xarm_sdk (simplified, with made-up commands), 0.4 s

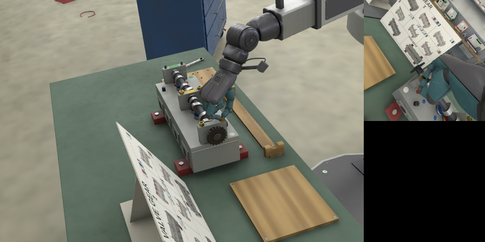R 710 181 146, 0 -1 -100, 93 36 0, 0, tips 18 37 105, 19 58 103, 6 33 80, -8 30 73, -16 31 63. Base. Camera 1052 1185 850, -19 -81 -55, -95 30 -12
arm.set_servo_cartesian([709.9, 180.6, 146.2, -179.9, 0.3, 111.2])
arm.set_gripper_position(0)
arm.move_thumb(18.0, 36.9, 104.7)
arm.move_index(19.3, 57.6, 102.7)
arm.move_middle(6.3, 32.8, 80.4)
arm.move_ring(-8.5, 29.6, 72.8)
arm.move_little(-16.2, 31.2, 63.1)
base.move(0.0, 0.0, 0.0)

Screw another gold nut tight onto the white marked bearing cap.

arm.set_servo_cartesian([707.3, 182.2, 139.6, -179.9, 0.5, 82.7])
arm.move_thumb(21.1, 61.9, 84.4)
arm.move_index(24.0, 36.6, 85.7)
arm.move_middle(6.8, 31.5, 74.1)
arm.move_ring(-8.4, 28.0, 66.7)
arm.move_little(-16.3, 30.1, 58.2)
base.move(0.1, 0.0, 0.0)
